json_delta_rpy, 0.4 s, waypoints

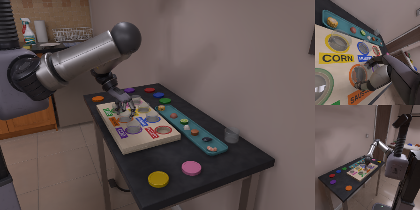R 377 -138 912, 0 0 -100, 36 -93 0, 49, tips 13 7 105, 20 68 105, 5 69 106, -8 36 46. Base. Camera -124 -900 1336, 61 69 -40, 74 -67 -2

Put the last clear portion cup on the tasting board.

{"arm": {"position": {"x": -0.2, "y": -0.4, "z": 21.2}, "rotation": {"roll": 0.0, "pitch": -0.1, "yaw": 0.0}, "grip": 0.73, "thumb": {"thumb_x": 0.0, "thumb_y": -3.2, "thumb_z": 0.0}, "index": {"index_x": 0.0, "index_y": 6.0, "index_z": 0.0}, "middle": {"middle_x": 0.0, "middle_y": 7.0, "middle_z": 0.0}, "ring": {"ring_x": 0.0, "ring_y": -2.3, "ring_z": 7.6}}, "base": {"forward": -0.1, "left": 0.0, "turn_left": 0.0}}
